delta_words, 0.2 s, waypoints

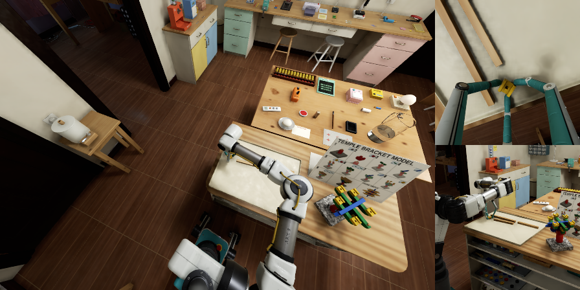R 78 914 407, 0 100 0, -97 0 -26, 34, tips 0 -23 199, 20 11 200, -21 12 199. Base. Camera 932, 0 88 48, 100 0 0

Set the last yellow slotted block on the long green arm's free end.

R right 0 close 17t500503499i494497499m505497499 B500500500
